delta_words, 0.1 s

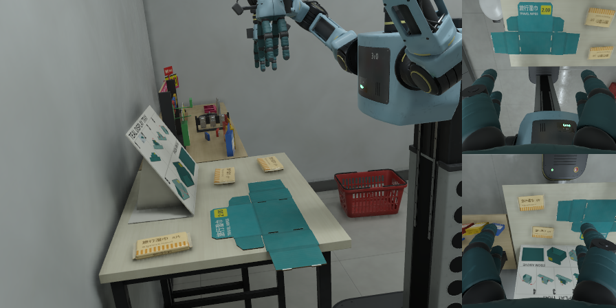R 103 130 1318, 0 100 0, 8 0 -100, 112, tips 19 -66 131, 19 66 131, -19 66 131, -19 -66 131. L 98 71 985, 0 100 0, -9 0 100, 112, tips 19 66 131, 19 -66 131, -19 -66 131, -19 66 131. Base. Camera 507, -3 31 95, 100 10 0

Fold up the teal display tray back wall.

R right 1 near 1 tipaway 0 L right 1 near 1 tipaway 0 B533469498
